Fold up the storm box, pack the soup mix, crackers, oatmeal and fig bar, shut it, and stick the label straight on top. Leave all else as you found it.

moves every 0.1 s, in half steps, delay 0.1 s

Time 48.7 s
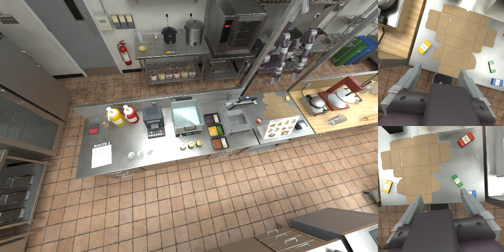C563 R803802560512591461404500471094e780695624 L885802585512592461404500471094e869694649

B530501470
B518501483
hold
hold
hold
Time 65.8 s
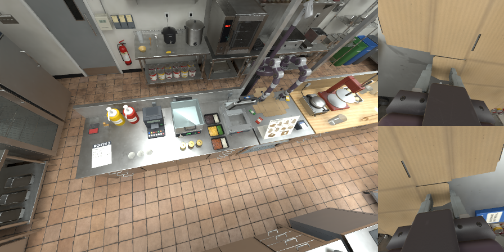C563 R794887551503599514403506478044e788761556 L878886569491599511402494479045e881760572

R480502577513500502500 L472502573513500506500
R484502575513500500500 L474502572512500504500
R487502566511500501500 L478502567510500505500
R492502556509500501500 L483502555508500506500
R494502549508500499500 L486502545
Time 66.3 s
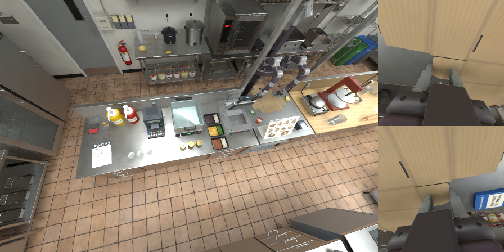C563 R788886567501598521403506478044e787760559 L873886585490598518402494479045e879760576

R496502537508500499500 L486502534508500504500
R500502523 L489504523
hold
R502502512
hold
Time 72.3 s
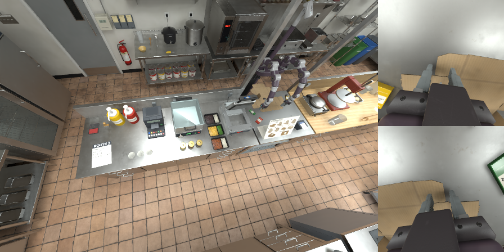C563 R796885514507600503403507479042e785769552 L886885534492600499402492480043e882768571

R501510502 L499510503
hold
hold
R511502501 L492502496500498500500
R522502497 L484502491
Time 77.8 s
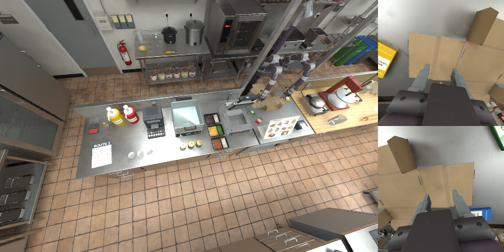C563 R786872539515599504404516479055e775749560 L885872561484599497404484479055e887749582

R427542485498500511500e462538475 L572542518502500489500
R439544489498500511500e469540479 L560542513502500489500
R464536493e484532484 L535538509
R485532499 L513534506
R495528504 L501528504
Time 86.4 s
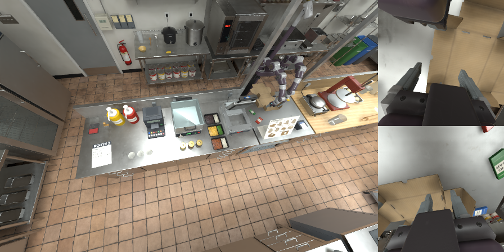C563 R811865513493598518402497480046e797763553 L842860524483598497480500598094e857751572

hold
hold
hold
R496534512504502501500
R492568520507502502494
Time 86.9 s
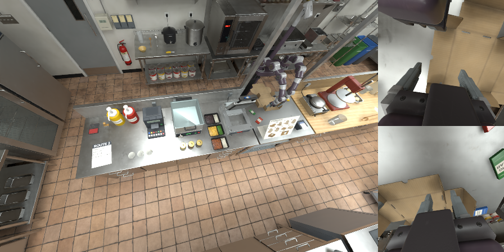C563 R811865513493598518402497480046e798763553 L842860524483598497480500598094e857751572

R492568520505502502500
R496542512501502502480 L501498502
R503518508
R506504506
R506498504
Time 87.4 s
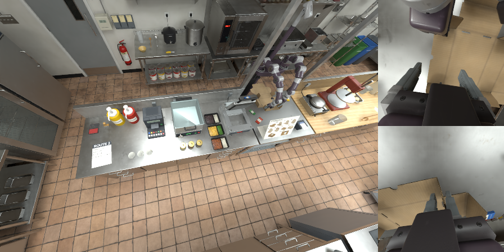C563 R810878516492597522402496482025e798775552 L842860524483598497480500598094e857751572

hold
hold
R501498502500500500475
hold
hold
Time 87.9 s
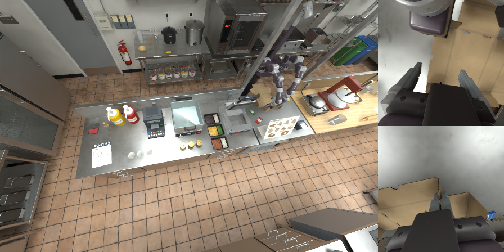C563 R811878516492597522402496482007e798775552 L842860524483598497480500598094e857751572

hold
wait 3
R498494505488500496500 L492508503500502500500
R496490508476500491500 L486520503
R494484515461500486500 L482536502
R492482520452498483500 L481550500
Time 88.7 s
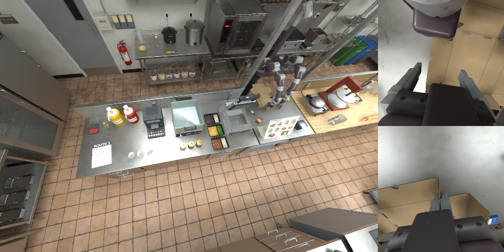C563 R811877517496599510402498482007e798768553 L840863524483598497481499598094e856753572

R489482525445496481500 L480562498
R490484527440494478500 L481566500
R493488528437494477500 L487564500498500501500
R493490528436494480500 L496558501
R495494527440496487500e505536513 L501546502
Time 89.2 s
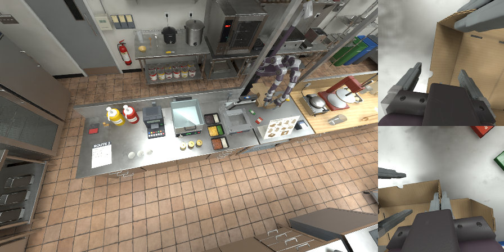C563 R808873523515590460403506477007e794753562 L836879523483599498482499598094e853768569

R498498524449500492500 L501532504498500501494
R500500517460500495500 L501518510
R498504511472500497500 L500506517498500501478
R500506506 L496500518
R499506504496498501500 L496498514500500500484
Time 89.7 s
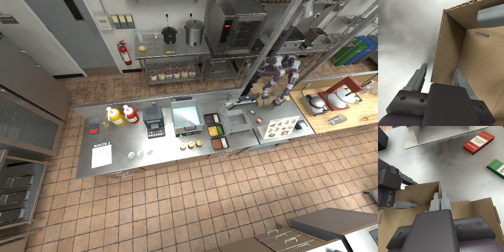C563 R808872528521569430403505476007e797762566 L836885526482598497482500598068e853774570

R496508501 L498496518
R492506503501498502523 L498492520500500500490
R489494512 L495490523500500500490
R492478520503500501522 L496494525497502499490
R492462526509500501500 L497494516497502499490
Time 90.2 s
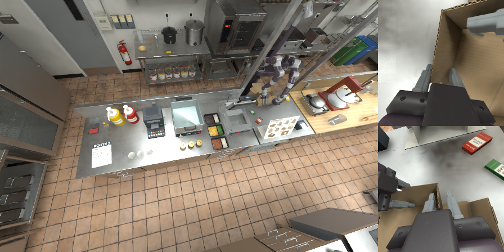C563 R806871530521568430403504475040e796763566 L835884530482598498481499598041e852770570

R493458522514498504505 L498498511497500499490
R493460517518498504500 L499500504498500501490
R493462517521496505505 L501502502498500501490
R493470528523478517500 L500502500498502501490
R492476543523456530506 L500504500497502499490
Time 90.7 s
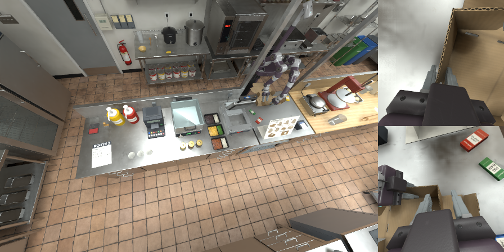C563 R804861536520578441404504472051e793748568 L835883532482598498481498598024e851768571

R489482554525446536500 L501506497496500499490
R487484560526444538507 L501508497496500499491
R487486560526444538500 L501508497496500499491
R489490559526444538507 L501508497497500499495
R491498554521442531500 L501508497497500499495
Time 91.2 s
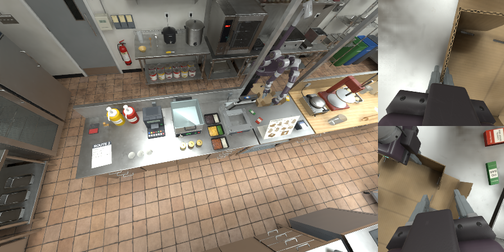C563 R800857550514594469429487430071e791734572 L835883532482598498482498598009e852769571

R497506546516438522508
R497514541515438518500 L500508500
R497516541515438518508
R499518545514438516500
R499522551514440516508
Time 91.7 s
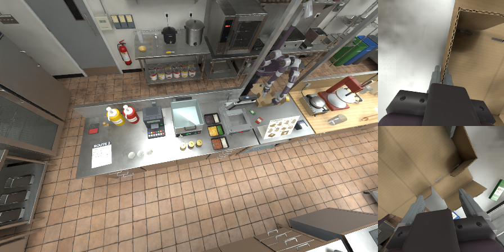C563 R799859562507599488480490403087e793732573 L835883532482598499482498598008e852769571

R494538563513446514500
R494548568514454510500
R495536548510472505500
hold
R499500503500498500500
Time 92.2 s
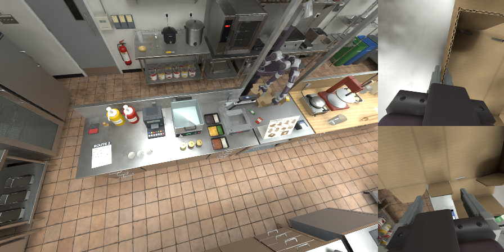C563 R798868575500600500519500402094e799741573 L835883532482598498482498598008e852769571

hold
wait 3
R502498499
hold
hold
R500500500
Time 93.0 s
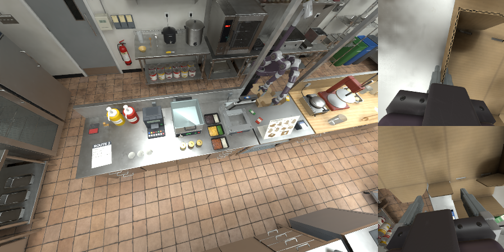C563 R798868575500600500519500402094e800741573 L835883532482598498482498598008e852769571

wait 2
R503522501
R503544503500502500500
R504556501
R506552498500502500500
R504534488
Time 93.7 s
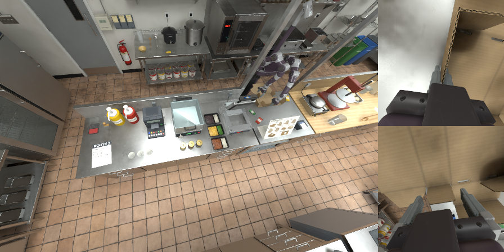C563 R799876575500600500518500402094e801748570 L835883532482598498482498598008e852769571

R503512478
R498488471
R497474467
R500464462
R503462459
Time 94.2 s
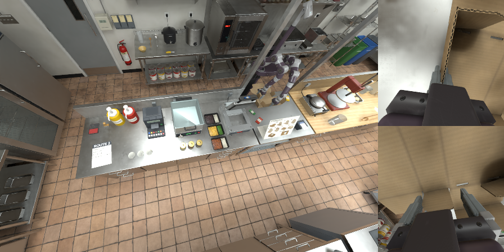C563 R799878570500600501518501402094e800751568 L835883531482598497481499598008e852769571

R507464453
R510468448
R509474452 L500508506500502500500
R510480456
R512488460
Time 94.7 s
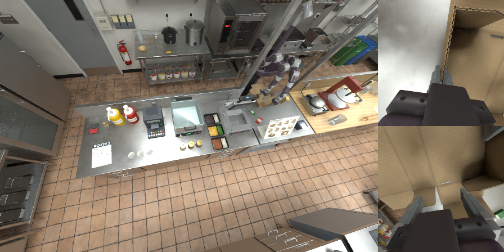C563 R800870558500600500518500402094e797743567 L835883531483598497481500598008e851769571

R513492464500500500496
R512500473
R511504477498500501491
R509510484
R508510487500500500493
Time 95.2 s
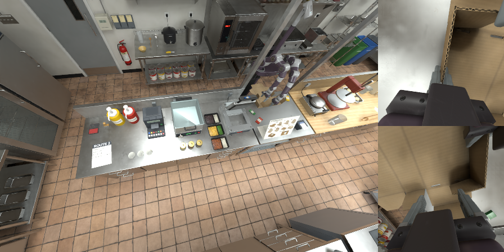C563 R803869549500600500518500402081e797744565 L835883531483598497481500598008e851768571

R507510485
R506508485
hold
hold
hold
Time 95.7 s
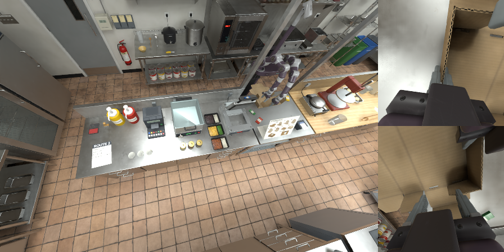C563 R804870548499600500517500402072e797745564 L835883531483598496480501598008e851769571

R501508497 L499502503502496499500
R500508500 L497496497501490502514
L480486492498492511500
R499508503502500499500 L464474489495498521500
L456470490493500528500
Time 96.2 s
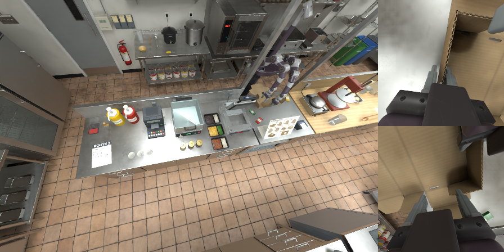C563 R804870547500600499518499402073e797745564 L834883531480598495475500597022e851768571

L459474491493502528500
R499506504503500501497 L475486494496502518500
L490496497
L498500501
R498506507504500501500
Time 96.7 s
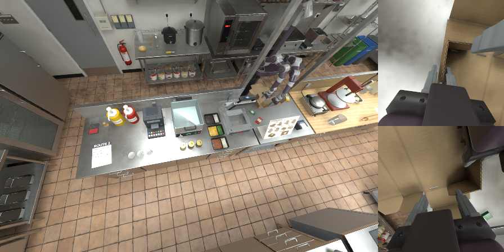C563 R804870547500600498518498402071e797745564 L826878528464593491476500597022e853768573

hold
L501500502500500500478
hold
hold
hold
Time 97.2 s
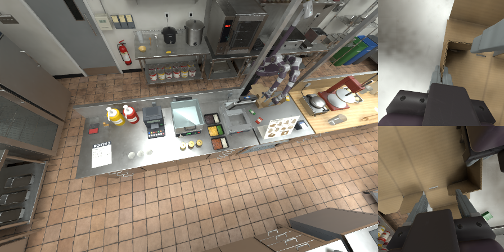C563 R804870547500600499517499402071e797745564 L826878528463593491476500597007e853768573

hold
L501502502
L501506502
L501510502
L501514502
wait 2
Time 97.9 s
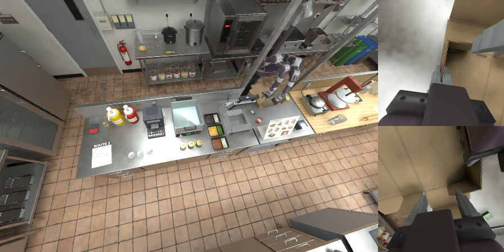C563 R804870547500600498517498402072e797745564 L826878528464593490475500597007e853768573

R492486509
R484466514504498501500
R460462524503490501500
R435478539503484501523
R432528553500488500500
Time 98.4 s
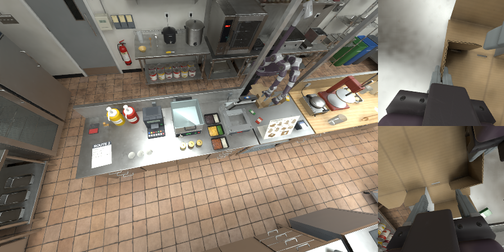C563 R800865549500600500520500402071e794739566 L826878528463593491476500597007e853768573

R450568557 L498514507500500500500
R491562548e511554482
R529528528e535526498
R549508519e548508511
R546504524e546506516
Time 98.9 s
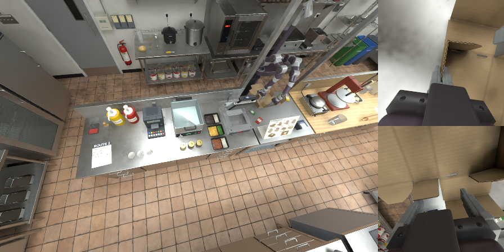C563 R793874561500600500526500403094e793747563 L826878528463593491475500597007e853768573

R523506541e530506515
R495510554e512512511
R483518542e500520500
R482522521
hold
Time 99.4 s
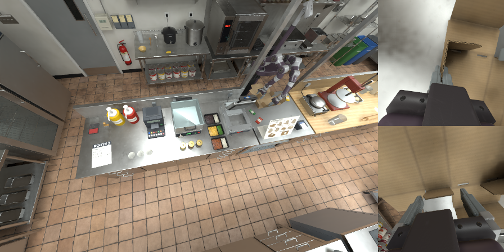C563 R798876570500600500526500403094e799750566 L826878528463593491475500597007e853768573

R496504501
hold
hold
hold
hold
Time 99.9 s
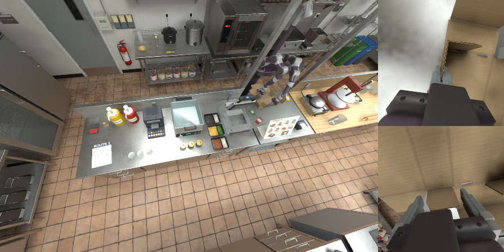C563 R796879571500600500526500403094e798752565 L826878528463593491475500597007e853768573

R502504493
R506508485
R506504481
R504498482
R504486480
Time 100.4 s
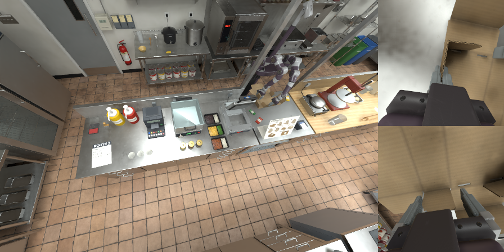C563 R797880568500600500526500403094e798753565 L826878528463593491475500597007e853768573

R505472471
R507466466
R510468461
R512470456497500499500
R513472451
